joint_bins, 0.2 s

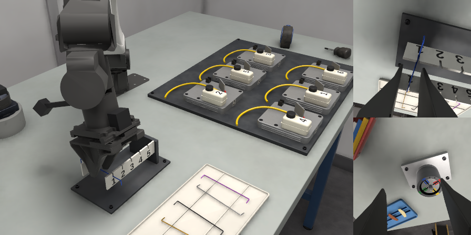R joints 1 21 79 76 91 3, 398 -296 122, 7 -2 -100, 4 100 -2, 75. L joints 45 23 90 53 98 49, 337 8 58, 27 -6 -96, -7 99 -9, 26. Camera 759 -290 483, -53 65 -54, 77 64 1

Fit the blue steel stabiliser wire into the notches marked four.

128 128 128 128 128 128 255 128 128 129 127 128 128 88
